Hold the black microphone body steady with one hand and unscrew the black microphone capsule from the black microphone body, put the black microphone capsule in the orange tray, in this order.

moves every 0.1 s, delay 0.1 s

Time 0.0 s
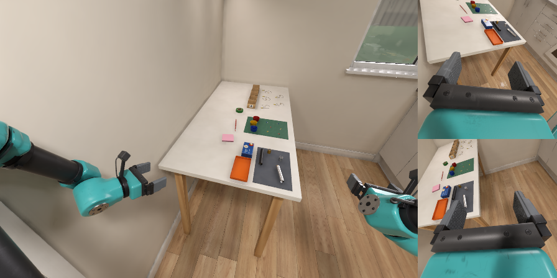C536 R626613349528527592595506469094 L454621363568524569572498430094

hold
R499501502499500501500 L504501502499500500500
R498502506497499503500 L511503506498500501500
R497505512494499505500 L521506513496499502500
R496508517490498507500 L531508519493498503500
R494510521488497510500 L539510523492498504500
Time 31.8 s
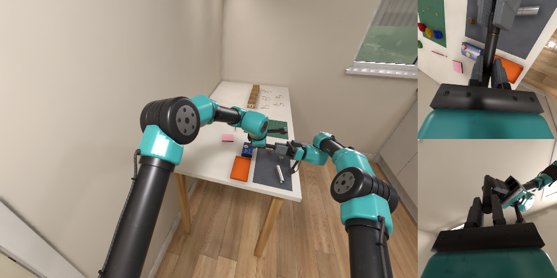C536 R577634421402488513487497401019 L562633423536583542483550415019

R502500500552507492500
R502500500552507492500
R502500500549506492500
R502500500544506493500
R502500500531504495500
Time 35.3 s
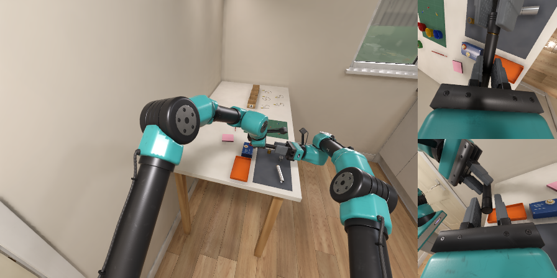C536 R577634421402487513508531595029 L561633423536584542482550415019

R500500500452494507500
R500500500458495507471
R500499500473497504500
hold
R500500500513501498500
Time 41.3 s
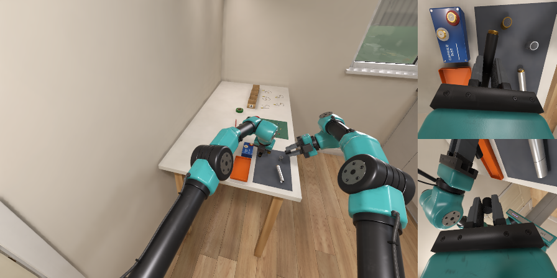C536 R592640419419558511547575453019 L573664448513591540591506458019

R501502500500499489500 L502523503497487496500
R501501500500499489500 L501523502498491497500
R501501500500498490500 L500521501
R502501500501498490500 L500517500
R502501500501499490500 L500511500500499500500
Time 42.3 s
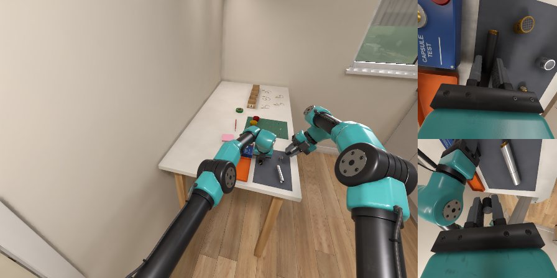C536 R594642419446584510575553460019 L574677449511592538596500472023

R501501500502497490500 L500499500
R502501500502497490500 L500498500
R502500500502497490500 L499492497
R501500500502497490500 L498485494500500500506
R499501500502497491500 L493473489
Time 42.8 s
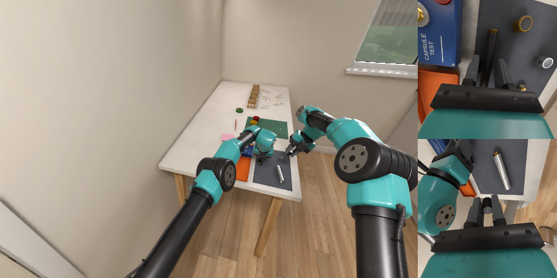C536 R594642419462592511585539466019 L573673448511592538596500472038

R496502501502496491500 L487465484500500500509
R491501501503495491500 L476463483
R486501502503494492500 L465471484499499500509
R481502503503494492500 L457478486498498500500
R476504505503494492500 L454484488498498501504
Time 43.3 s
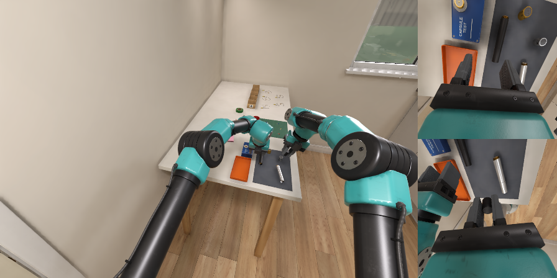C536 R589643420476596513593527477019 L559657439511592538596500473056

R470504505503493493500 L452486489498498501500
R465505506503493493500 L452488489
R460505506504493493500 L451490490498498500500
R455507507504493493500 L452490490498498500500
R453509508504493493500 L451490490498498501500
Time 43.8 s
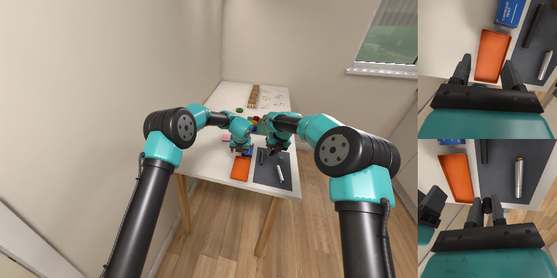C536 R569646423487598517598515491019 L533651433509593536597500476060

R453511508504493493500 L450491491498498501500
R457517508503494493500 L452492491
R461524507503494494500 L452491491498499500500
R469529506503494495500 L451491490498498501500
R478531505502496496500 L451492490499498501500
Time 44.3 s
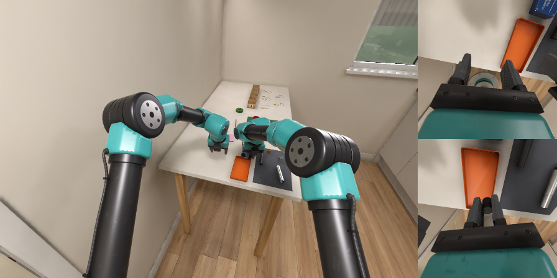C536 R548655426496598522600504502019 L509646427508594534598500479060

R486528504501497498500 L454492491499498500500
R492519503501498499500 L456492492498498500500
R497509501501499499500 L466494493
R499503500 L477496495
L489498498
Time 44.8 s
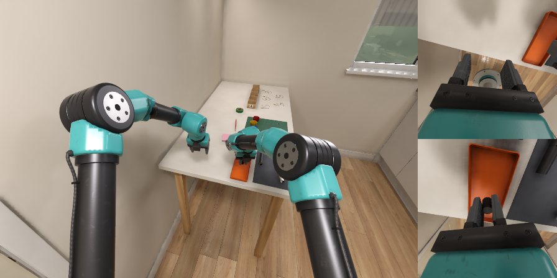C536 R543665428498597523600500506019 L487642422506594532598500482060

hold
L500500500
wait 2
R499505500
R499512500500499500500
R499518501
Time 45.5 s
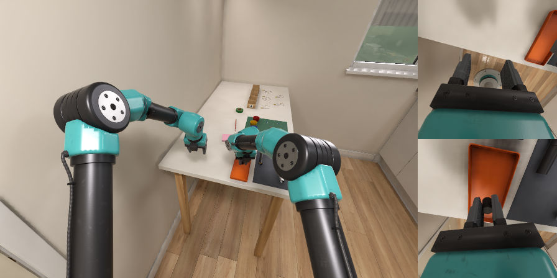C536 R543667428498597523600500506019 L485642422506594532598500482060

R500521501
R500518500
R500513500
R500507500
R500505500500500500517
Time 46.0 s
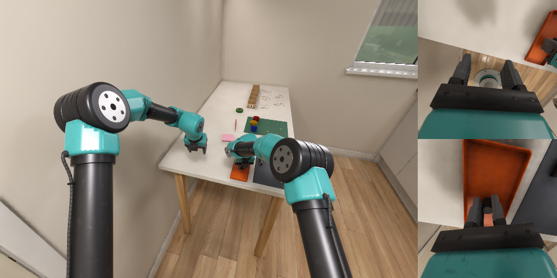C536 R542676428498597523600500507019 L485642422506594532598500482060

hold
R500501500
hold
hold
hold
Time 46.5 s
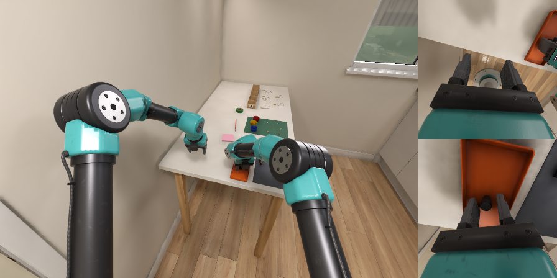C536 R542677428498597523600500507036 L485642422506594532598500482060

R500493498
R501483495501500499510
R501469493503500500500
R500459491505500500520
R500455491507500500500
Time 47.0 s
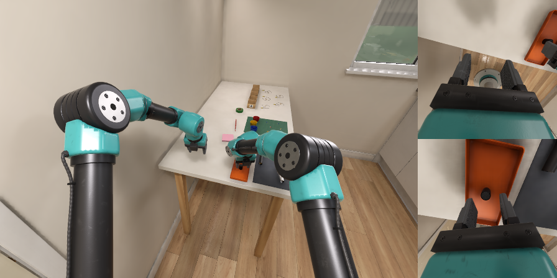C536 R543665425498596527600500507054 L486642422506594532598500482060

R500458491507500500506
R501469494505500501500
R500480496504500501500
R500491498
hold
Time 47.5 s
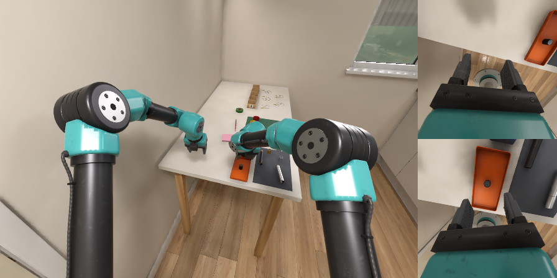C536 R543650422498593536600500507060 L485642422506594532598500482060

hold
hold
hold
hold
hold
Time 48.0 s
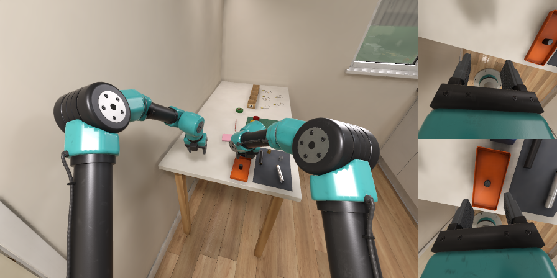C536 R543650422497593536600500507060 L485642422506594532598500482060

hold
hold
hold
hold
hold
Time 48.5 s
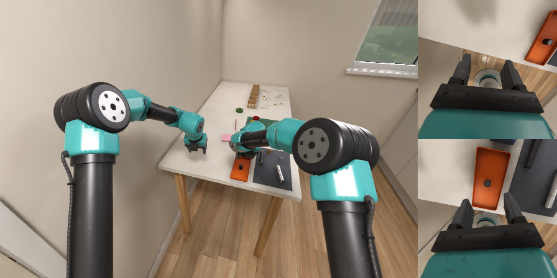C536 R543650422497593536600500507060 L485642422506594532598500482060

done
